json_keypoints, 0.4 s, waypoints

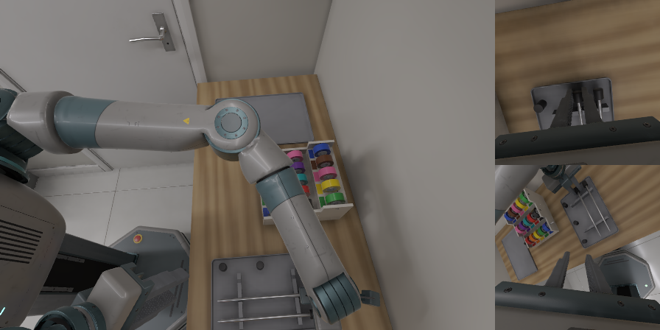R 426 4 1081, 25 33 -91, -42 -81 -41, 36. L 721 27 827, 7 1 -100, 18 -98 0, 20. Base. Camera 575 7 1556, -8 47 -88, 99 11 -3
{"right": {"points": [396.4, -35.4, 1190.7, 438.2, 26.9, 1093.0, 414.5, -18.5, 1070.0]}, "left": {"points": [713.1, 25.6, 946.3, 725.0, 7.5, 826.5, 717.7, 47.1, 826.6]}, "base": [0.0, 0.0, 0.000]}

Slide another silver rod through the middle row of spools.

{"left": {"points": [711.6, 48.1, 1004.8, 722.2, 40.7, 885.1, 717.4, 60.4, 885.2]}, "base": [0.1, -0.2, 0.000]}
